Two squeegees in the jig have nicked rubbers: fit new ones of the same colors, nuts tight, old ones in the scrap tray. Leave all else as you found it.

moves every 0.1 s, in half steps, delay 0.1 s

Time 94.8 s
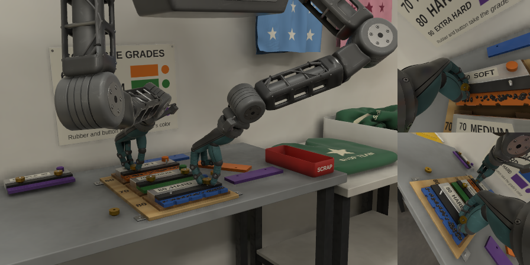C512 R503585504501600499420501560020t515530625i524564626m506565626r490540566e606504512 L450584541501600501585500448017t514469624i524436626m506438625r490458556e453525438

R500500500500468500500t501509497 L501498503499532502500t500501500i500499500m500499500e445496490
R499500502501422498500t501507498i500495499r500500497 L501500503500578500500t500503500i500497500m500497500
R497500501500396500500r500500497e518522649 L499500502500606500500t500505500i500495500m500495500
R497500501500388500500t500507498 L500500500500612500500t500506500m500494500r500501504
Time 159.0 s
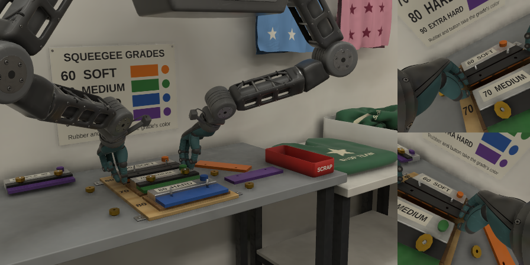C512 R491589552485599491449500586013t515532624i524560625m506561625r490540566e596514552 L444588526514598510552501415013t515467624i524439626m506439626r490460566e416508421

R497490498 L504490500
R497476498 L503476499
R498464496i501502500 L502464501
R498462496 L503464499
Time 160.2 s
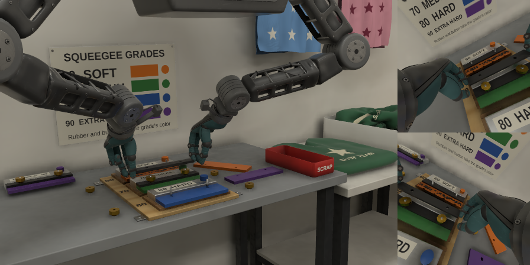C512 R500581536486599491449500586014t515532625i524561625m506561625r490540566e604510547 L454580510514599510552501415013t515467624i523439625m506439626r490460566e417499410

R556498403 L560498408i501499500e519458457
R552500405i501501500 L559500410e517462464
R547500414 L555500416500502500500e515468472
R534502436499500502500 L541502440
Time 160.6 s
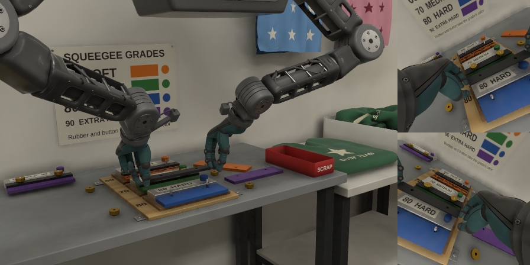C512 R511581517486599491449500586014t515532625i524561626m506561625r490540566e609506539 L465580492514599510553501415013t515467624i524440625m506439626r490460566e421491402

R520502459 L526502464i501498501
R507502481 L514502485
hold
hold
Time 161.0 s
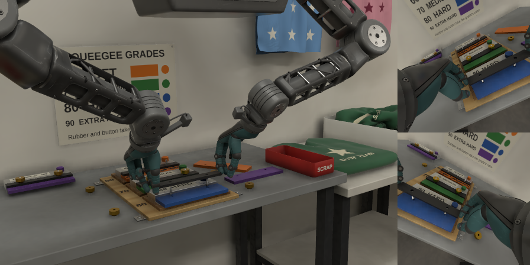C512 R516581508485599491449500586013t515532625i524560625m506561625r490540566e611504535 L470581483513599510552501415013t515467624i524439625m506439626r490460566e422488399

hold
hold
Ri501502500
hold
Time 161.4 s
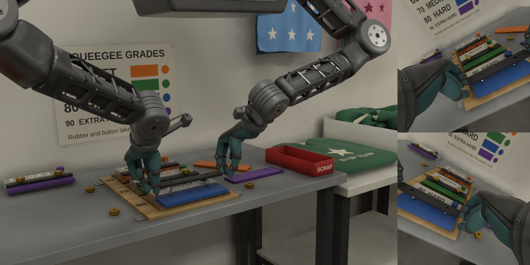C512 R517581508486599491449500586013t515532625i524560625m506561625r490540566e611504535 L470581483513599509552501415013t515467624i524439625m506439626r490460566e422488399

hold
R496500500 L503500502
R496502500 L502502504
R495504501500498500500i501502501 L502504504
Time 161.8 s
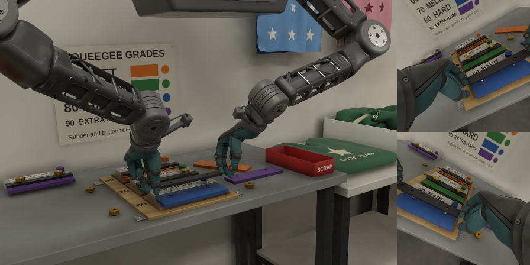C512 R516581508486599491449500586014t515532625i524561625m506561625r490540566e611504535 L470581483513599509552501415013t515467624i524439625m506439626r490460566e422488399

R496504500 L504504505501498498500
R496504500 L505506503
R497506498 L503506502
R497506498 L503508502500502500500
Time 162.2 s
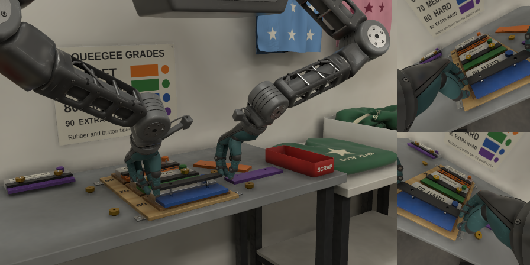C512 R516583509486599491449500586014t515532625i524561626m506561625r490540566e610504536 L470582483514599510553501415013t515467624i524439625m506439626r490460566e423489399

R497506498i501501500 L503506502
R497504498 L503504502
Li502498501
hold
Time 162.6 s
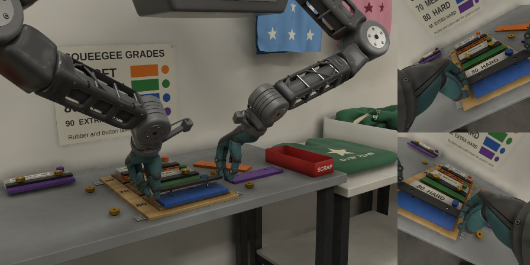C512 R516584509486599491449500586014t515532625i524561625m506561625r490540566e610505535 L470584483513599510553501415013t515467624i524439625m506439626r490460566e424489399

hold
Li501498500
Ri501502501
hold
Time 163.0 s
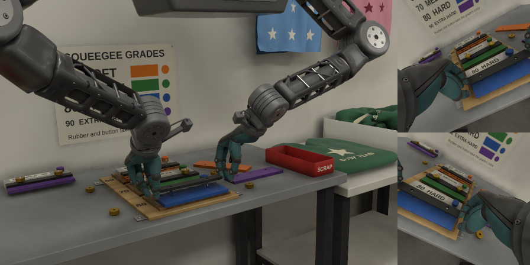C512 R516584509486599491449500586014t515532625i524561625m506561625r490540566e610505535 L470584483513599510553501415013t515467624i524439625m506439626r490460566e424489399

hold
R497504498 L503504502
R497510498 L503512502
R496520500 L503520502
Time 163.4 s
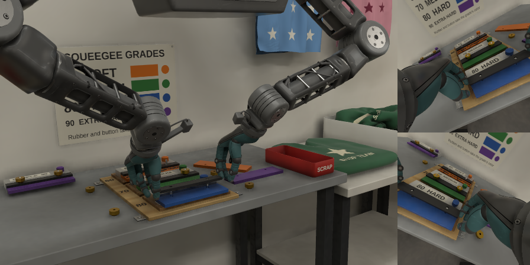C512 R516585509486599491449500586014t515532625i524561626m506561625r490540566e610505535 L470584483513599510553501415013t515467624i524439625m506439626r490460566e424489399

R497524498 L503524502
R497518498 L503516502i500498501
R500508500 L500508500
R508506502 L493502496
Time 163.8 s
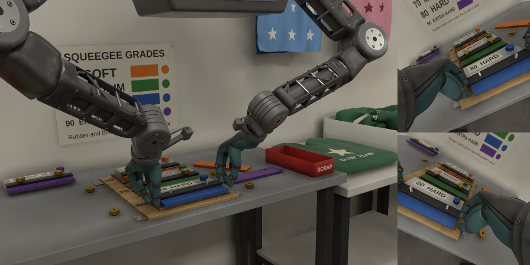C512 R516588509486599491449500586013t515532625i523560625m506561625r490540566e609506535 L470588483513599510553501415013t515467624i524439625m506439626r490460566e425491400

R515504507 L486500492
R514504508 L486498492
R509494505i500499500 L491494495i500501499
R503478502i499499499 L497478498i500502499
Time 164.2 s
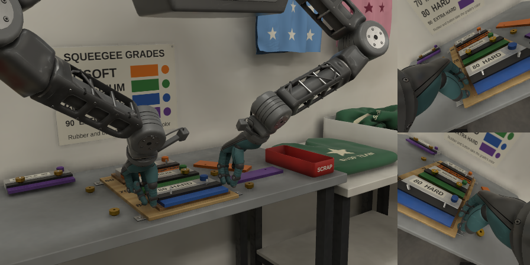C512 R518588510485599491448500586014t515532625i525562626m506561625r490540566e610505536 L468588482514599510552501415014t515467624i524437626m506439626r490460566e423490400

R501462503 L499462502
R493460512 L494460510
R482470526 L483470527
R466484552e491508527 L468484553
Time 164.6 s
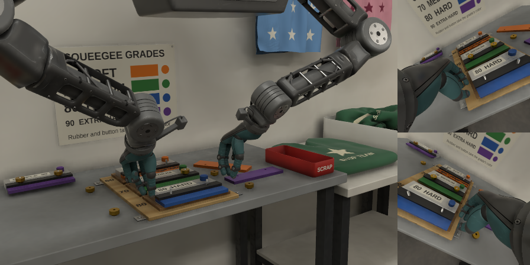C512 R518583511486599491448501586014t515532625i524561625m506561625r490540566e612503537 L468582482514599510552501415013t515467624i524439625m506439626r490460566e421487399

R454494573e484514535 L456494576
R446498589e479518539 L450498591
R444500593e476518537 L447500596
R443500591e473520537 L447500596
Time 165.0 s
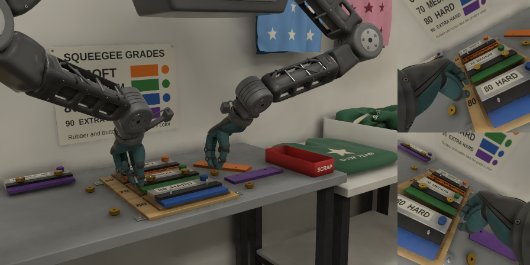C512 R509580526486599491449500586014t515532625i524561625m506561625r490540566e609505543 L459580498514599510552501415013t515467624i524439625m506439626r490460566e418491403

R443500591e469520535 L445500595
R443500591500502500500e467522536 L445500595
R443500591e464520537 L446500594500502500500
R446498586e465518535 L451498589
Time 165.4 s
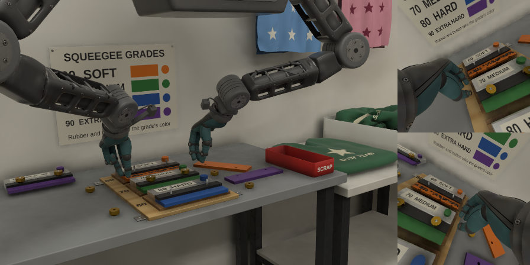C512 R497581544486599491449501586014t515532625i524561625m506561625r490540566e603509551 L448580517514599510552501415013t515467624i524439625m506439626r490460566e415500412

R453498574e467516532 L455500578
R467500550 L471500552
R482500529 L483500527
R494500510 L495500509
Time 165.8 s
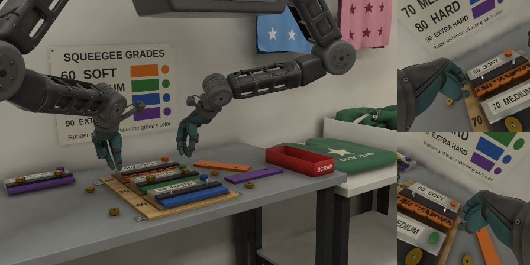C512 R489581558486599491449501586014t515532625i524561625m506561625r490540566e597512557 L440580531514599509551501414013t515467624i524439625m506439626r490460566e412507423

hold
hold
hold
hold
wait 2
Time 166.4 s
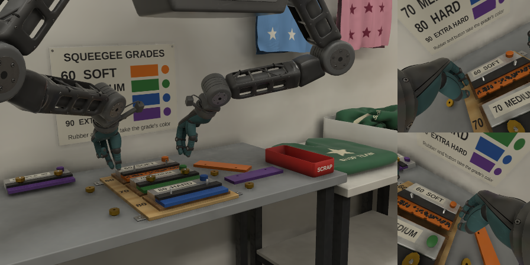C512 R488581558486599491449501586014t515532625i524561625m506561625r490540566e596513557 L440580531514599509552501414013t515467624i524439625m506439626r490460566e412507423

R500508500 L500506500
R500516500 L500514500
R500530500 L500528500
R499538497 L500538500e507508509
R498536499 L500534500
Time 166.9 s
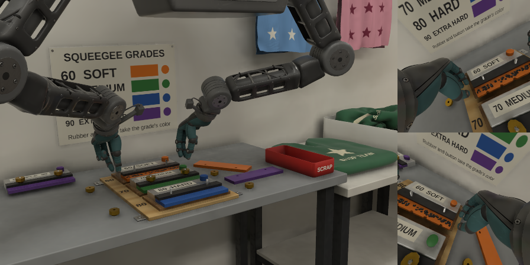C512 R488584558486599491449501586014t515532625i524561625m506561625r490540566e596513557 L440582531514599509552501414013t515467624i524439625m506439626r490460566e413508424

R498522499 L501522503
R494510499 L506510506
R490502494 L509504508
R490500494
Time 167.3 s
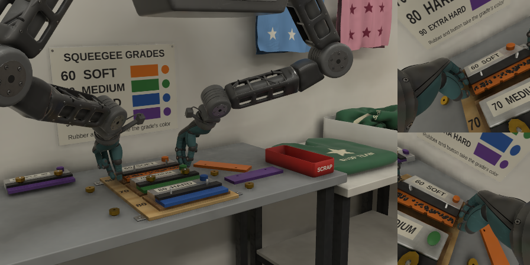C512 R488589558486599491449501586014t515532625i524561625m506561625r490540566e594514555 L440588532514599509552501414013t515467624i524439625m506439626r490460566e415510425

L503498502
R497496498i501500501 L504494500
R499490497 L504490500
R499478497 L503476502i500499501
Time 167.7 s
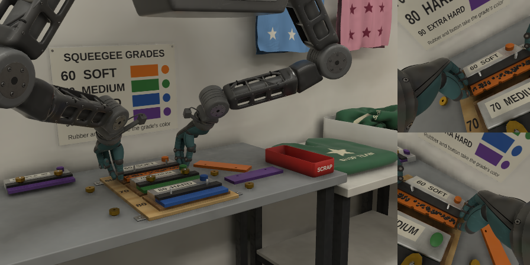C512 R487589558486599491449501586014t515532625i523561625m506561625r490540566e593515555 L441588532514599509552501415013t515467624i523440625m506439626r490460566e415510426

R497466498 L503466502
R497462498 L503464502i501498501
R498468499i501501500e504494512 L503468502i501498500
R499480497 L503480502
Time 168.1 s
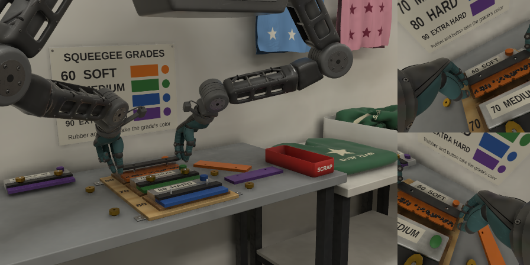C512 R487583558486599491449501586013t515532625i523560626m506561625r490540566e594514555 L441582532514599509552501414013t515467624i523440626m506439626r490460566e414509425

L503490502
Ri501502500
R497498498 Li501499500
hold
